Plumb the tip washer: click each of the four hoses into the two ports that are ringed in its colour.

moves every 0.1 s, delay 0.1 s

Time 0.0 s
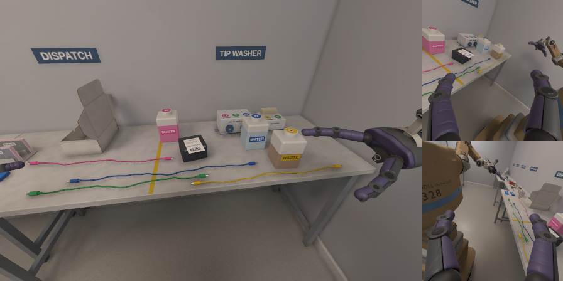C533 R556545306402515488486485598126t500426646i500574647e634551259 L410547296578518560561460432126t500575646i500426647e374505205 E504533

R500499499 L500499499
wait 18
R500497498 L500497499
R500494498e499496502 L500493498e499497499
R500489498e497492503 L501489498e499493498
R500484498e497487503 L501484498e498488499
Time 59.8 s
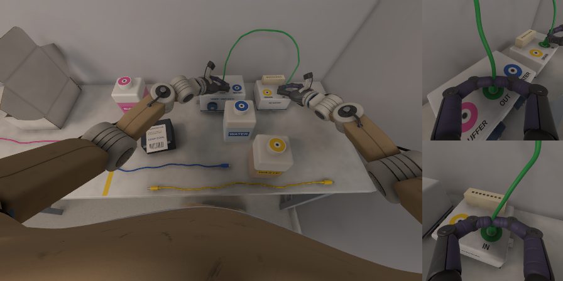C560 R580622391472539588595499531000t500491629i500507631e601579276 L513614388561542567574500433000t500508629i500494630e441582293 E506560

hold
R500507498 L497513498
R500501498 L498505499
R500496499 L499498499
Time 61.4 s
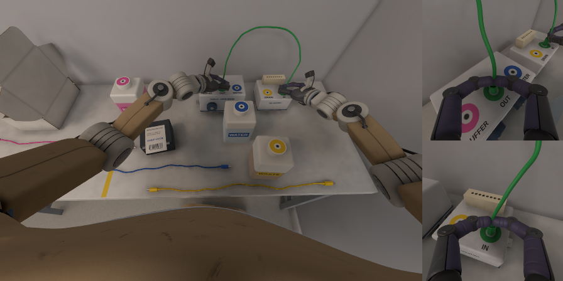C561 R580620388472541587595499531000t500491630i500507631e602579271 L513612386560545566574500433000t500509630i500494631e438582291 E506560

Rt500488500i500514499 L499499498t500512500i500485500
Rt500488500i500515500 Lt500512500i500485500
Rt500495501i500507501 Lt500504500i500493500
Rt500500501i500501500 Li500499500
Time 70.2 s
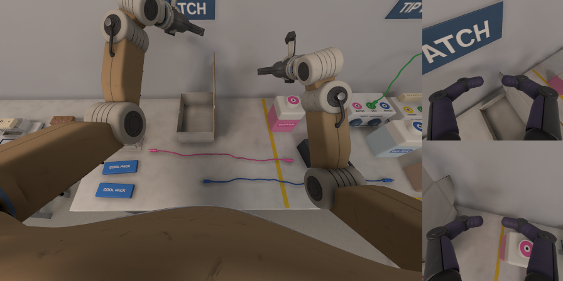C560 R553590375490560579598492518028t500477630i500522630e570589271 L484570399539557572587503451027t500522630i500478630e449569299 E506560

hold
hold
R502504495498498497500 L496506495499501504500
R504510491496496493500 L492514492498503508500
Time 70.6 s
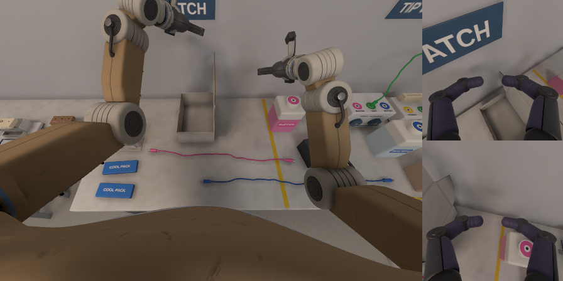C560 R554590375490560579598491519028t500477630i500522630e570589271 L484570399539557572587504451027t500522630i500478630e449569299 E506560

R506516487494494489500 L488523488496505512500
R508521483492492487500 L485529485495506515500
R509526480490490485500 L482536481494507518500
R510529477489488483500 L480541478492508520500
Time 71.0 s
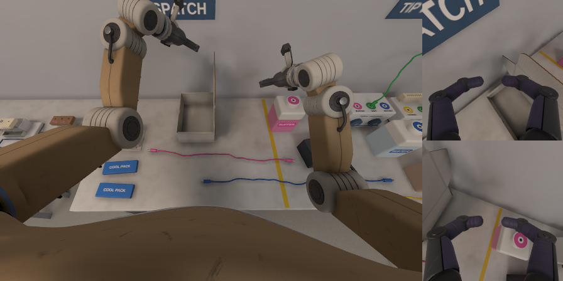C560 R557598369493569572593478530028t500477630i500522630e572591269 L479582393532568566581516444027t500522630i500478630e447572298 E506560

R511530476488488483500 L479543476491509521500
R512531476487488483500 L479543475491509521500
R513529477487488484500 L480540474491509520500
R513530476486487483500 L480540473490509520500
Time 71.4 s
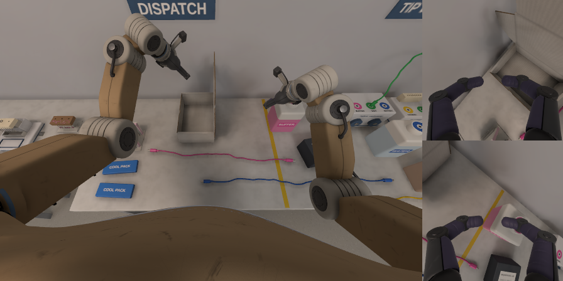C560 R563614358502582557576462553028t500477630i500522630e574593265 L469603382515584552564532430027t500522630i500478630e442578294 E506560

R513530475486487483500 L480539472489509520500
R513529475486487483500 L481539471489510519500
R514529475485487483500 L481539470489511519500
R514530475484486483500 L481539468488511520500
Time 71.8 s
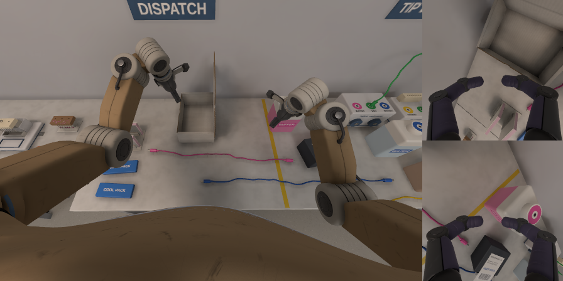C560 R568625349512590543556458571028t500477630i500522630e577594263 L461619371498592539545536418027t500522630i500478630e439582292 E506560

R513529475485486484500 L481536467488511519500
R514530475485485484500 L481536466487511519500
R513530475484485484500 L481536464487512519500
R512529475484485484500 L482535464487512519500e496503497
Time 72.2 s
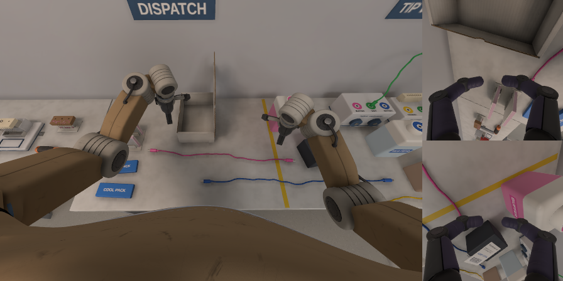C560 R574639338528592527529465589028t500477630i500522630e582595262 L453635358477594524521529407027t500522630i500478630e435586288 E506560

R512528475484485485500 L482534463487512518500
R511529475484485486500 L482533462487511518500
R509524478486487488500 L484528466488510516500
R508520480488489490500 L485523471490508513500
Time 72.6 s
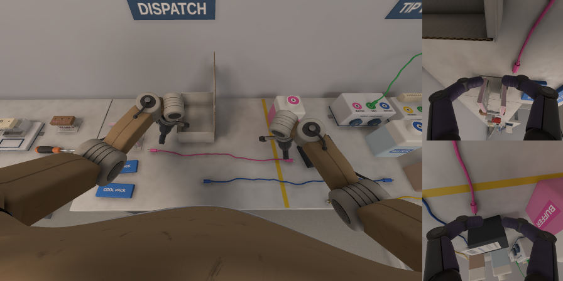C560 R580651328543589514502483599028t500477630i500522630e585594262 L445650342455589513498514401027t500522630i500478630e433589284 E506560

R507515484490492492500 L488518476492506510500
R506511487492494494500 L491514480494505508500
R504507491494495496500 L493509485496504505500
R503504493496497498500 L495506489497503503500
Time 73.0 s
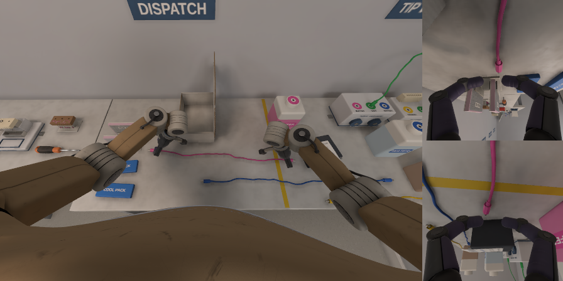C560 R583658322552585508490497599028t500477630i500522630e586593263 L440657333444582509488502401027t500522630i500478630e432590282 E506560

R501501496498498499500 L498502494
hold
L500498499500500500500
hold
hold
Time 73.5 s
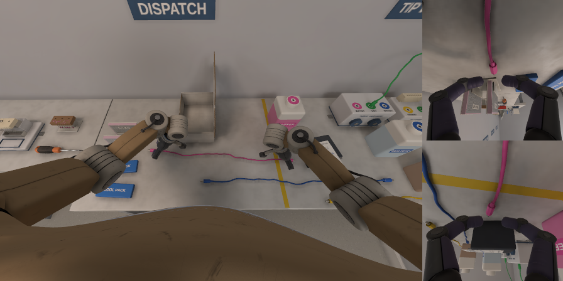C560 R584659321553584507487500599028t500477630i500522630e586593263 L439659331443582508486500401027t500522630i500478630e432591281 E506560

hold
R499505499501502499500 L499505499
R499511499501504497500 L499511499
R499511499501504497500 L499511499
R499508499501503497500t500502500 L499509499t500499500
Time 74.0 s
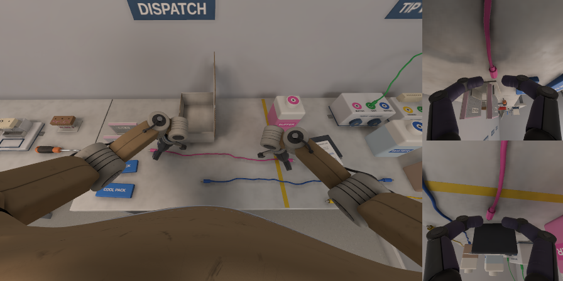C560 R583662321556583506491500600028t500477630i500522630e585592265 L439662331442581508486500401027t500522630i500478630e432590282 E506560

R499509499t500504499i500496499 L499510498t500496499i500504498
R500510499500500500500t500503500i500497500 L500511498t500498500i500503500
R500510499t500503499i500496498 L500510499t500497499i500504498
R500507499t500498501i500500501 L500507499t500494497i500509496
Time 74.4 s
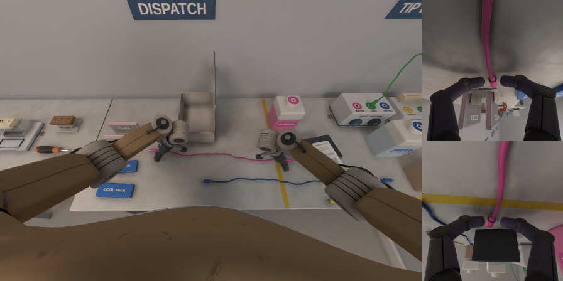C560 R583667321557582505492500600022t500481629i500519630e583591268 L439667331442581508486500401022t500520629i500481630e433589284 E506560

R500503499t500502499i500495498 Lt500499500i500502500
Rt500498501i500501501 Lt500497499i500506498
Rt500499501i500501501 L500499499t500504502i500495503
Rt500499502 Lt500504502
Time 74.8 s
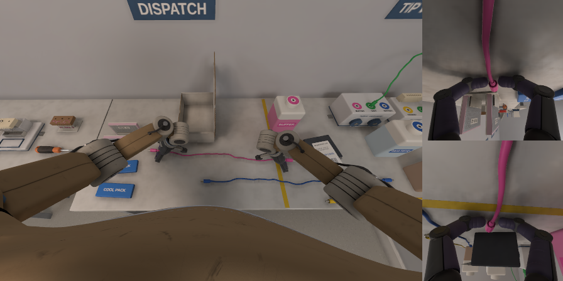C560 R583668321557582505492500600019t500481629i500517629e582590269 L439668331443582508486500401013t500516628i500486628e434589285 E506560

Rt500504501i500496501 Lt500497503i500502503
Lt500496502i500503502
Rt500504501 Lt500495501i500504501
Rt500503501i500496501 Lt500496500i500505500
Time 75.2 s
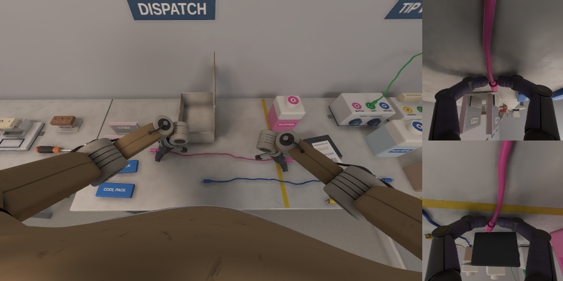C560 R583668321557582505492500600013t500485629i500515630e582590269 L439668331443582508486500401011t500514630i500486630e434589285 E506560

Ri500496501
Rt500502501i500496501 L499500498t500498501i500504501
Rt500503501i500495501 Lt500498501i500504501
Rt500503501 Lt500497501i500504501
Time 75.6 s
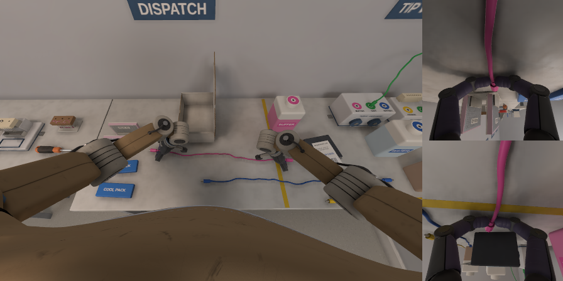C560 R583668321557582505492499600005t500488629i500510630e582590269 L439668331443582508486500401003t500511630i500490630e434589285 E506560

Rt500503500i500495500 Lt500496500i500505500
Rt500504500i500495500 Lt500496500i500505500
Ri500494500 Lt500499499i500504498
Rt500501499i500497498 Lt500495496i500510494
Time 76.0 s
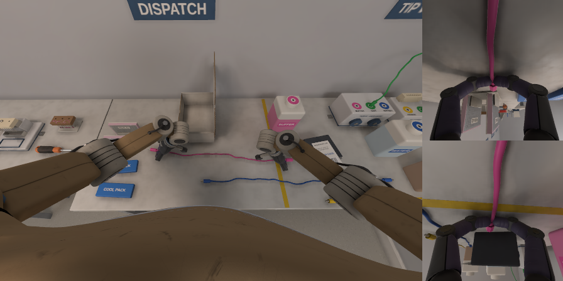C560 R583668321557582505492499600002t500490630i500508631e582590269 L439668331443582508486500401001t500509630i500491631e434589285 E506560

Rt500505497i500491495 Lt500491494i500515490
Rt500509494i500485490 Lt500490494i500516490
R500499498t500510494i500484489 L500498498
R500495498i500484490 L500495498
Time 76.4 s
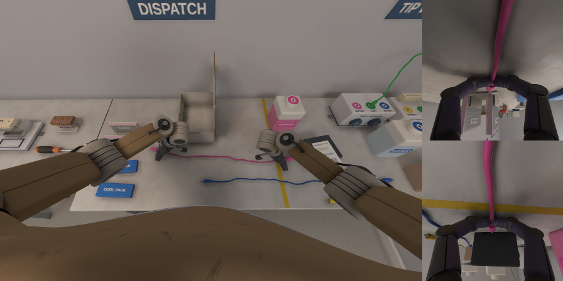C560 R583668321557582505492499600000t500490629i500507630e582590269 L439668331443582508486500401000t500508629i500492630e434589285 E506560

R500491498 L499491498
R500488498t500508496i500486492 L499488498t500494497i500512494
R500490498t500505497i500491495 L499490499t500496498i500508496
Rt500504498i500492496
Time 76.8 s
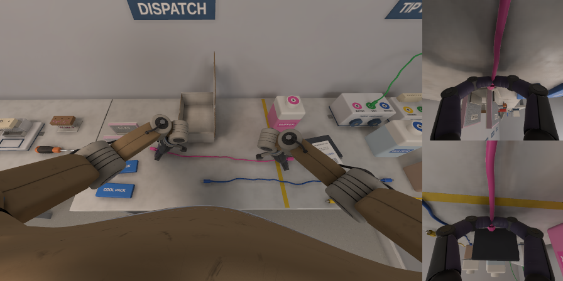C560 R583665321557582505492499600000t500490630i500507631e583591267 L439665331443582508486500401000t500509630i500492631e433590283 E506560

hold
L500498499
R500498499
hold
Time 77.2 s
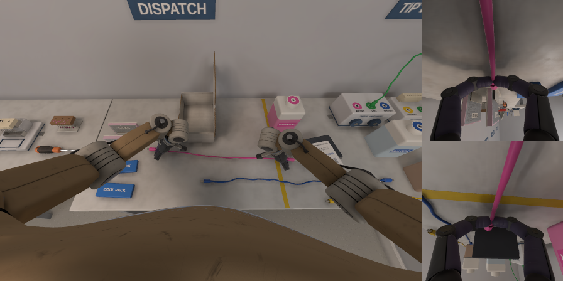C560 R583665321557582505492500600000t500490630i500507631e584591267 L439664331443582508486500401000t500509630i500492631e432590283 E506560

hold
hold
hold
hold
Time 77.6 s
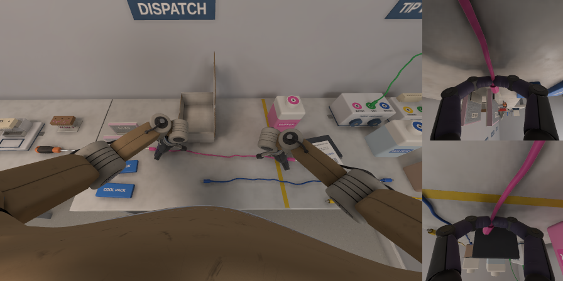C560 R583664321557582505492500600000t500490630i500507631e584591267 L439664331443582508486500401000t500509630i500492631e432590283 E506560

hold
hold
hold
hold
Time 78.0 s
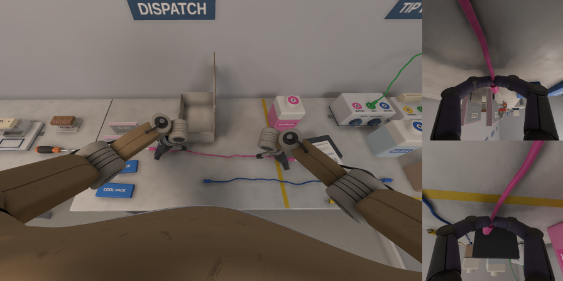C560 R583664321557582505492500600001t500490630i500507631e584591267 L439664331443582508486500401000t500509630i500492631e432590283 E506560

hold
hold
hold
Rt500505497i500491495 Li500509495
Rt500508495i500487492 Lt500493495i500513492
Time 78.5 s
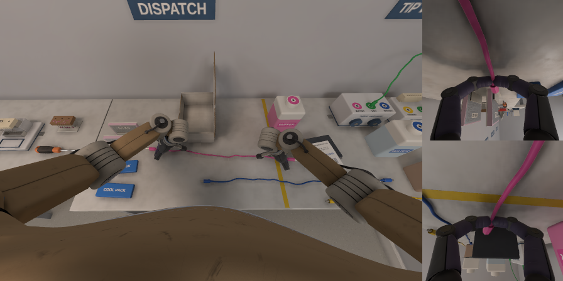C560 R583664321557582505492500600001t500490630i500507631e584591267 L439664331443582508486500401000t500509630i500492631e432590283 E506560

Rt500509495i500486491 Lt500492495i500514491e498503496
Le495505492
hold
Le497504494
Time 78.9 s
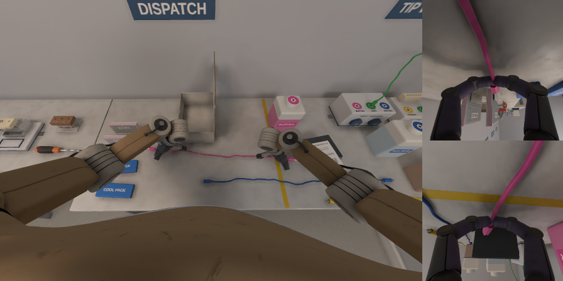C560 R583665320557582505492500600000t500490630i500507631e584591267 L439665331443582508486500401000t500509630i500493631e431591281 E506560

R500498498 L501498497
R499494493 L503494491t500491494i500515490
R498489486 L506489485t500492495i500514491
R498483479 L511483477
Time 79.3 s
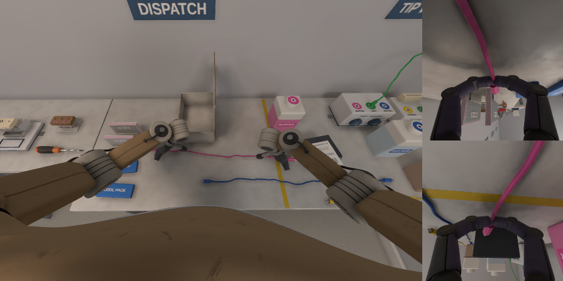C560 R583664320557582505492500600000t500490630i500507631e584592266 L439664329443582508486500401000t500509630i500493631e430593278 E506560

R498478474501501501500t500510494i500485490 L514479471501500499500t500491494i500515490
R497470476507504506500t500511493i500482488e501516464 L511477474502497494500t500489493i500518488
R498462481514508511500t500513491i500480485 L507476481504494488500t500487492i500520486e487510476
R500455487519512515500t500515490i500477483 L502474489506493483500t500486490i500522483
